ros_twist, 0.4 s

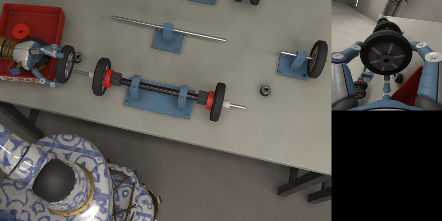R 426 102 92, -3 -99 -11, 1 10 -99, 111, tips 0 -65 147, 55 32 146, -54 31 146. Base. Camera -40 -314 1293, 30 6 -95, 19 -98 0

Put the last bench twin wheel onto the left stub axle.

twist: {linear: {x: -0.026, y: -0.022, z: -0.013}, angular: {x: -0.12, y: 0.01, z: -0.01}}
gripper: {position: 0.096}
thumb: {thumb_x: 0.000, thumb_y: 0.000, thumb_z: 0.000}
index: {index_x: 0.000, index_y: 0.000, index_z: 0.000}
middle: {middle_x: 0.000, middle_y: 0.000, middle_z: 0.000}
cmd_vel: {linear: {x: 0.000, y: 0.000}, angular: {z: 0.000}}
